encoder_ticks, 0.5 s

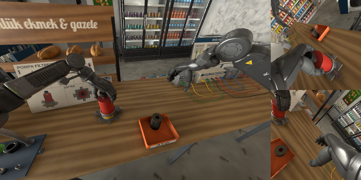R joints 109 63 -71 108 -90 80 -160, 509 -256 244, 0 0 -100, 90 45 0, 75, tips 15 2 125, 21 92 125, 4 92 126, -13 92 122, -28 94 108. L joints 102 34 -83 76 122 -82 -64, 540 111 138, 0 0 -100, 27 96 0, 69, tips 19 -6 125, 21 -89 125, 4 -89 125, -12 -82 121, -28 -84 109. Torso joints 171. Base. Camera 177 -11 500, 76 -9 -64, -11 -99 2
3289,2768,1245,3279,1022,2953,231,75,15,2,125,21,92,125,4,92,126,-13,92,122,-28,94,108,3208,2439,1109,2910,3440,1118,1320,69,19,-6,125,21,-89,125,4,-89,125,-12,-82,121,-28,-84,109,171,0,0,2048

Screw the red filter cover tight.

3289,2768,1245,3280,1022,2953,231,76,15,1,124,21,92,125,4,92,126,-12,92,122,-28,94,108,3233,2469,1113,2965,3417,1166,1443,81,19,2,125,21,-96,125,4,-97,125,-12,-92,121,-28,-93,108,171,0,0,2048
